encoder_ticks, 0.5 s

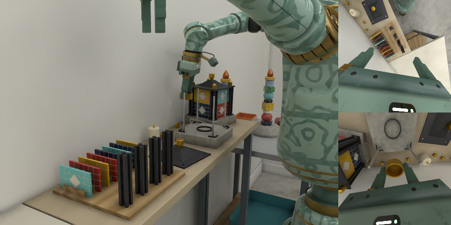R joints 106 15 -105 90 -113 87 -145, 504 -26 160, 15 3 -99, -24 97 0, 47. L joints 155 68 -118 110 -114 140 -140, 360 360 388, -1 0 -100, -78 62 0, 110. Torso joints 355. Base. Camera -83 943 379, 55 -80 -25, -83 -56 0
3259,2219,852,3078,759,3042,404,47,3810,2817,710,3298,747,3641,450,110,355,0,0,2048

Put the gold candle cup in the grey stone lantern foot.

3333,2285,886,3279,801,3055,312,37,3810,2816,710,3297,747,3640,450,110,355,0,0,2048
